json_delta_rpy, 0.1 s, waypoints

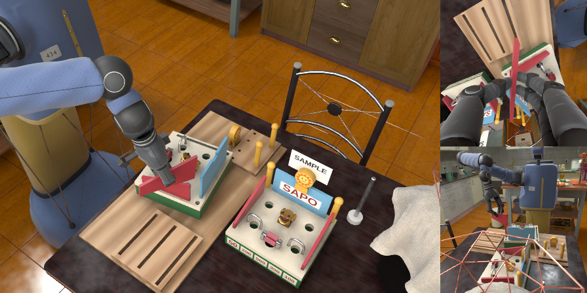R 749 -221 249, 6 25 -97, -88 46 6, 2, tips 0 -13 176, 15 12 178, -15 12 178. Base. Camera 1229 -756 1139, -34 58 -74, 84 54 3

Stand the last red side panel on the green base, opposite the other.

{"arm": {"position": {"x": -15.2, "y": 50.9, "z": 11.5}, "rotation": {"roll": -0.8, "pitch": 0.8, "yaw": -8.5}, "grip": 0.00, "thumb": {"thumb_x": 0.0, "thumb_y": 20.9, "thumb_z": -11.3}, "index": {"index_x": 0.0, "index_y": -17.1, "index_z": -7.7}, "middle": {"middle_x": 0.0, "middle_y": -17.2, "middle_z": -7.7}}, "base": {"forward": -0.7, "left": 0.5, "turn_left": 0.0}}
